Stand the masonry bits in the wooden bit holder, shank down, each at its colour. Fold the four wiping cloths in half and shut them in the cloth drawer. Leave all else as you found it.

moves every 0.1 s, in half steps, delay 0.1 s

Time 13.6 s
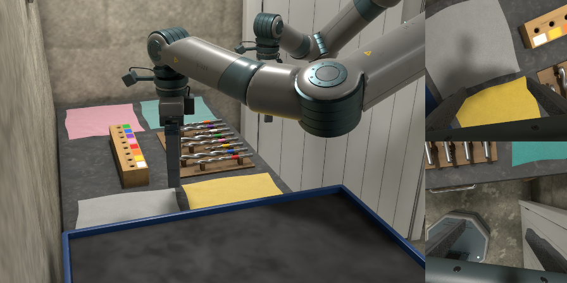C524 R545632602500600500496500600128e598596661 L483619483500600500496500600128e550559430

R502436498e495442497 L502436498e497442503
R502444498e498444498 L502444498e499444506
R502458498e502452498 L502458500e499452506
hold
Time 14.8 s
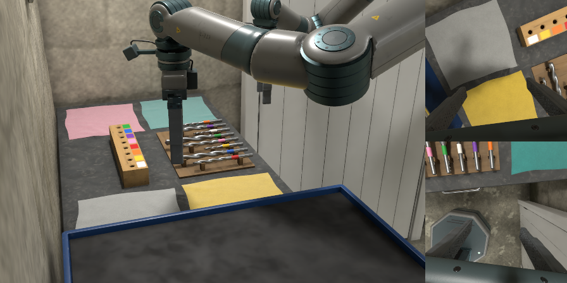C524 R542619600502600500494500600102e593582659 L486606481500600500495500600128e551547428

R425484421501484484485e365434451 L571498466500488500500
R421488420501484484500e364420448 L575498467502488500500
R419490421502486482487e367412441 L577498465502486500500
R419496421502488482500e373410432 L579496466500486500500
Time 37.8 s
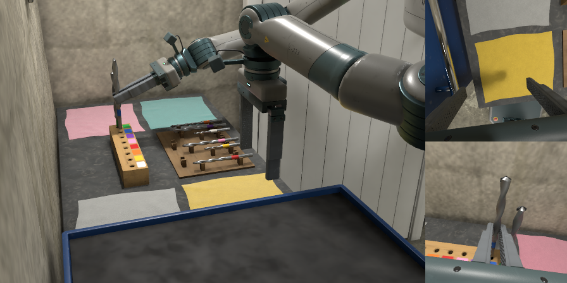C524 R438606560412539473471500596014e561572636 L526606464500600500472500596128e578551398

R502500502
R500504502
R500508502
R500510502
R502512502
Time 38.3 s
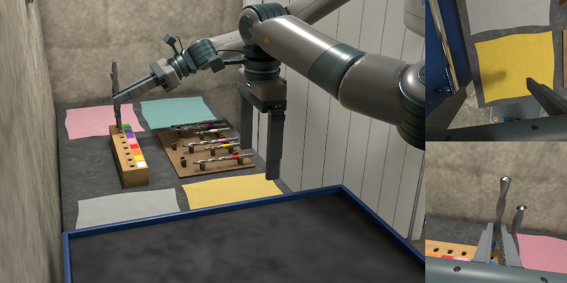C524 R438607560412539473471500596014e561573635 L526606464500600500472500596128e578551398

R502512502
R503512503
R504512501
R502512500
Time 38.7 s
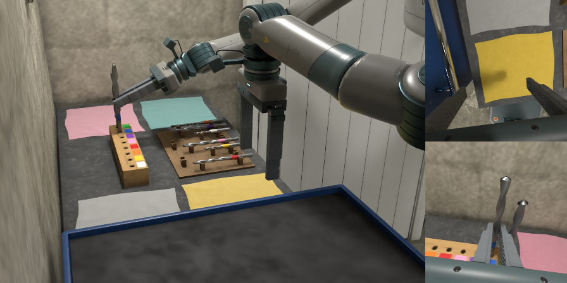C524 R437609561412539473471500596014e561573634 L526606464500600500472500596128e578551398

R502512500
R502512500
R504512501
R504512501
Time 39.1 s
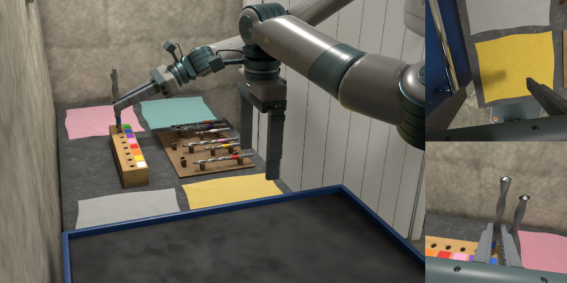C524 R437612561412539473471500596014e562575633 L526606464500600500472500596128e578551398

R502512500
R502512500
R502512500
R502512500e498504491
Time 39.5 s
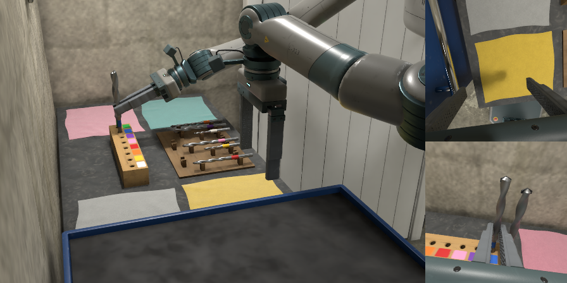C524 R437614560412539473471500596014e563576632 L526606464500600500472500596128e578551398

R502512502e498504491
R502512502e498504491
R503512503e500504492
R504512501e500506490
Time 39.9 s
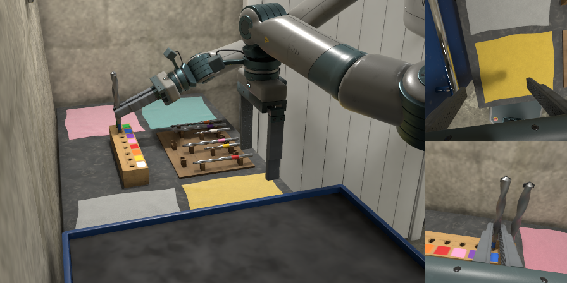C524 R437616561412539473471500596014e563577632 L526606464500600500472500596128e578551398

Re500504490
R502498500500500500500
hold
hold
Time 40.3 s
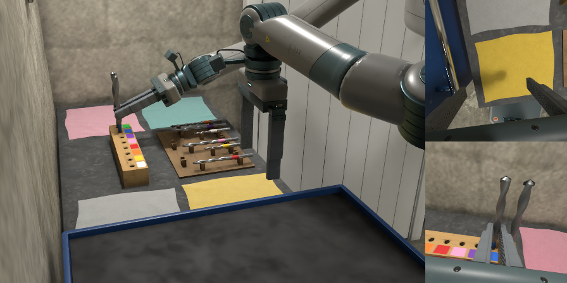C524 R438617561411538473471500596014e563578631 L526606464500600500472500596128e578551398

hold
hold
hold
R502498502500500500510
R502498502500500500509
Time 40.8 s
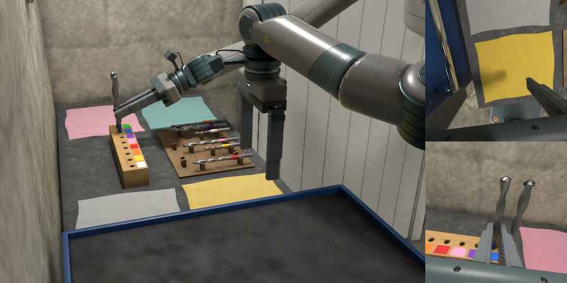C524 R437617561412538473471500596014e563577631 L526606464500600500472500596128e578551398

hold
hold
hold
R504498501
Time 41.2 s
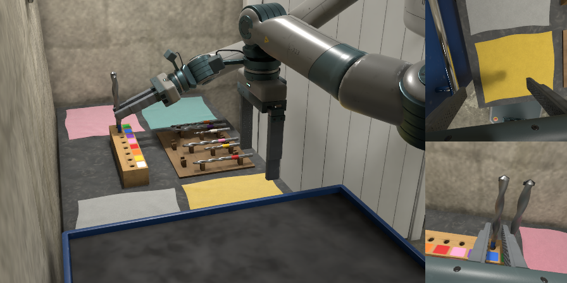C524 R437617561412538473471500596023e563577631 L526606464500600500472500596128e578551398

hold
hold
hold
hold
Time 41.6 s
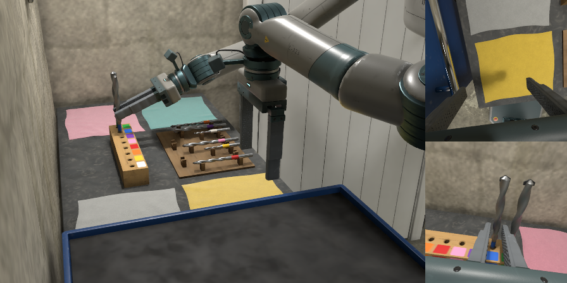C524 R438617561412538473471500596023e563577631 L526606464500600500472500596128e578551398

hold
R513492505
R529486508500502498500
R552478517502502492500
R569474521503502484500
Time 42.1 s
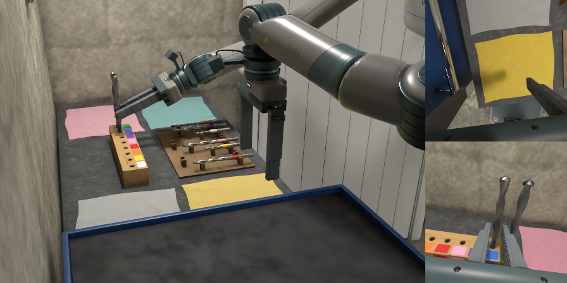C524 R440616561412539474471500596023e565577634 L526606464500600500472500596128e578551398

R581472523507500475500
R583474524509500465500
R577482521513500460500e470424553
R568486519514500456503e461420537
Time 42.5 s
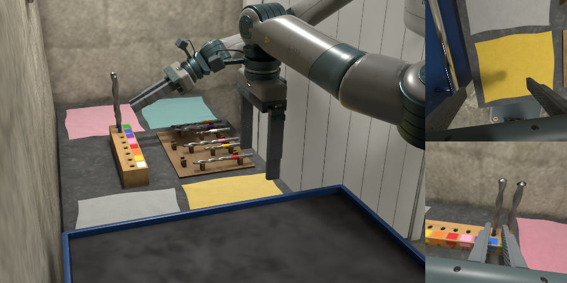C524 R450612565416549475472500596023e565573642 L526606464500600500472500596128e578551398

R558492516514498454500
R554494516514498452500
R550496515514498452500
R550496513514500452500
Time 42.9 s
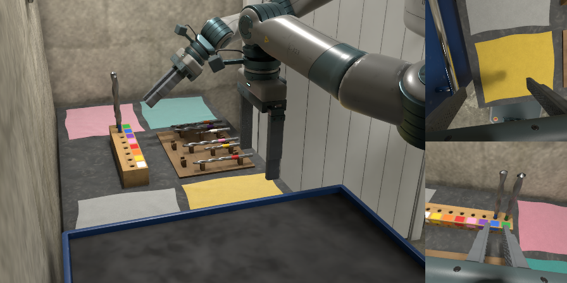C524 R459611567430568480472500596026e560561648 L526606464500600500472500596128e578551398

R548498512514500452500
R548498512512500452500
R547500512512500452500
R547500512514500454500
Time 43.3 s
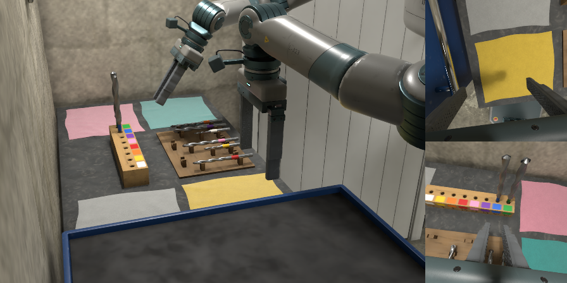C524 R467611570449585485472500596026e554553646 L526606464500600500472500596128e578551398

R545502512514500454500
R545504512514498454500
R544504514514500454500
R544504514514500454500
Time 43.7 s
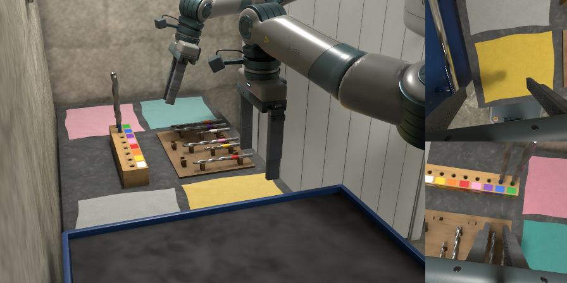C524 R474612571472596492472500596026e549548641 L526606464500600500472500596128e578551398

R544504514514500454500
R545506512514500454500
R547506512514500454500
R548510512514500456500e470486438
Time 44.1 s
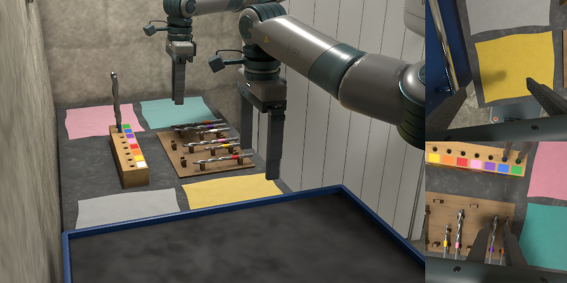C524 R480613574497600499472500596026e544545633 L526606464500600500472500596128e578551398

R552516515514500456500
R554526518514500456500
R552546515510500461500
R546570514509500469500
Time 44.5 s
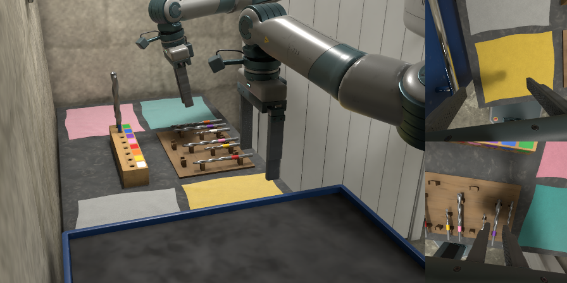C524 R488616576521597506472500596026e540544625 L526606464500600500472500596128e578551398

R535582509506500481500
R523582507504500489500
R513572505
R507558504
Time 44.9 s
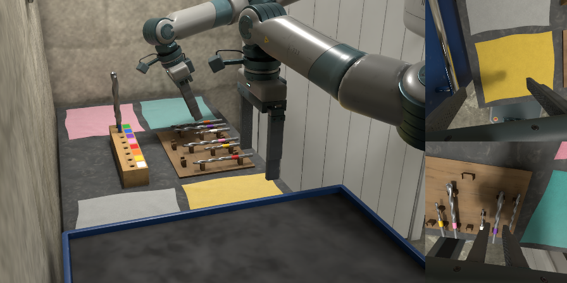C524 R493627577535593510472500596026e540549617 L526606464500600500472500596128e578551398

R505542503
R504530501
hold
hold
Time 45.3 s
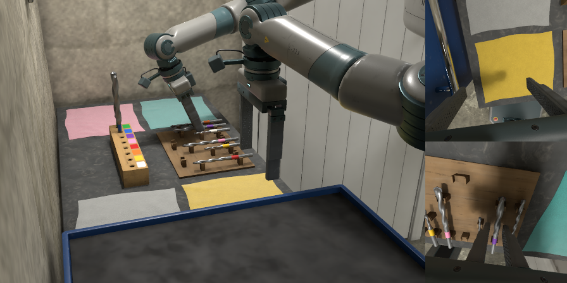C524 R494636577536593511472500596026e541553614 L526606464500600500472500596128e578551398

R502500500500500500500
hold
hold
hold
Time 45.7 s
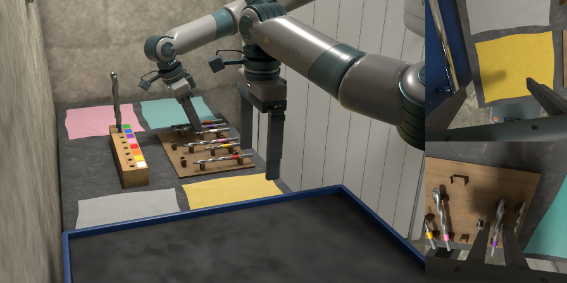C524 R494637577536593511472500596026e541553613 L526606464500600500472500596128e578551398

R503498503500500500474
hold
hold
hold
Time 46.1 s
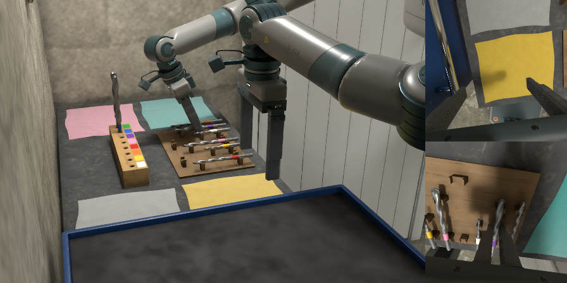C524 R494636578536593511472500596012e541553613 L526606464500600500472500596128e578551398

hold
R502498500
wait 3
R502484500
R500466500500500502500
R495438497497500505500
R485416493496500511500e492458535
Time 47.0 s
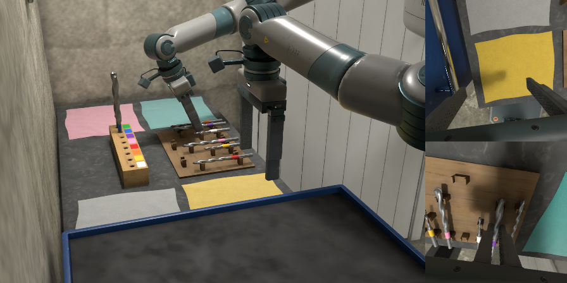C524 R494634577536593511472500596012e541553614 L526606464500600500472500596128e578551398

R472404486493500521500
R461406480491500531500
R452418474488500536500
R451432473487500540500
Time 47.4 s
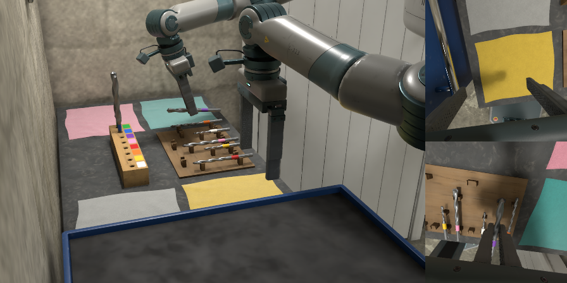C524 R489620575524597508471499596012e540546621 L526606464500600500472500596128e578551398

R451444473487500542500
R452450474486500544500
R456456476486500544500
R460460477485500544500
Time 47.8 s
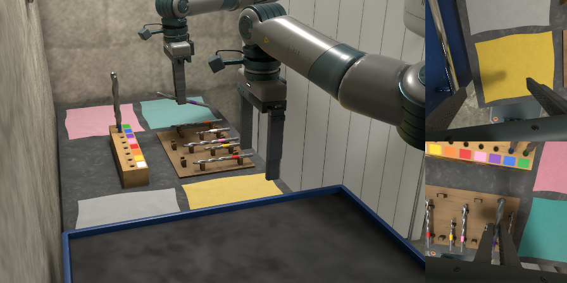C524 R480611570498600500471499596012e542543630 L526606464500600500472500596128e578551398

R462464478485500544500
R464466478485500544500
R466468478486500544500
R468468479486500544500
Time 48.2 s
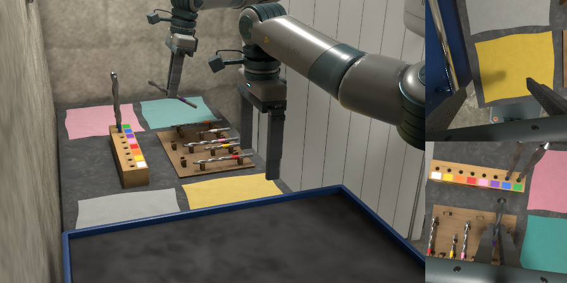C524 R475606567478597493472500596012e544544636 L526606464500600500472500596128e578551398

R469470481486500544500
R470472479486500544500
R471474482486500544500e527524528
R470478479486498544500e526526524
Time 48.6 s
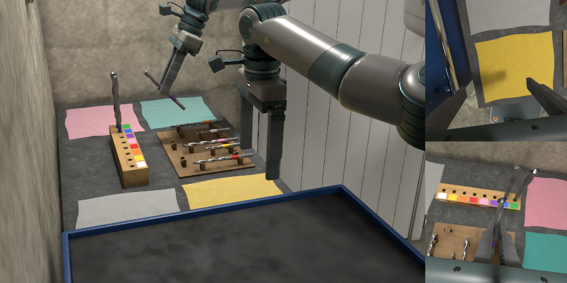C524 R469602564455588487472500596012e548547641 L526606464500600500472500596128e578551398

R467478481486498544500
R465482480486500544500
R462482478486500546500
R458488479486500546500
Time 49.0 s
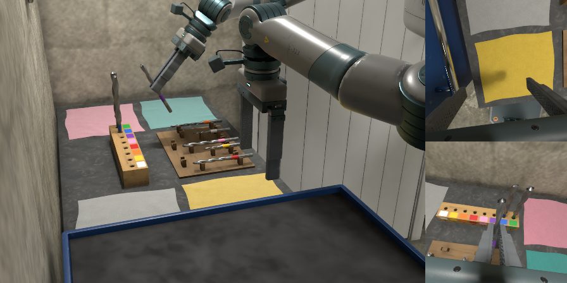C524 R464599560436574481471500596012e552551645 L526606464500600500472500596128e578551398

R448490477486500546500
R436496474486500544500
R420506471487500542500
R408518470489500541500e505560438
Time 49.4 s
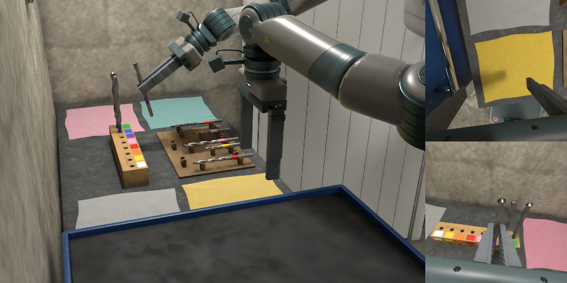C524 R455598556420555476471500596012e557560643 L526606464500600500472500596128e578551398

R418534474491500533500
R439544481493500523500
R466544489495500513500
R485538495498500508500
